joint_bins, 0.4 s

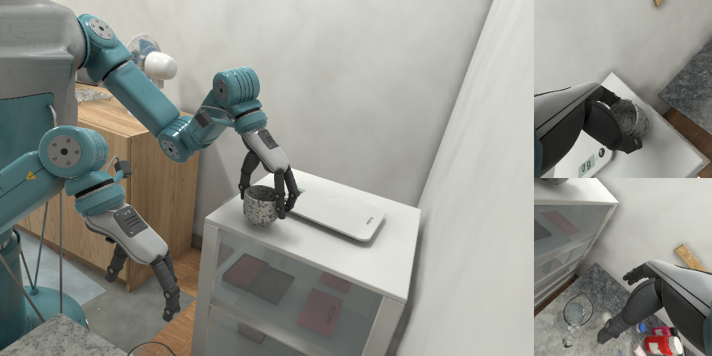R joints 46 3 -34 108 -2 -101 34, 564 -67 774, 0 0 -100, 100 0 0, 96, tips 15 -12 123, 21 106 124, 4 106 125. L joints 60 16 -21 101 22 -100 19, 632 181 852, 0 1 -100, -99 12 0, 70, tips 15 -8 125, 21 -97 127, 4 -88 125. Torso joints 163. Camera 862 -399 1167, -34 86 -39, 89 42 16

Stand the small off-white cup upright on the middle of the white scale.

128 128 128 128 128 128 128 255 128 128 128 128 128 128 128 128 128 155 133 138 101 134 124 119 144 128 128 128 128 127 128 128 127 128 128
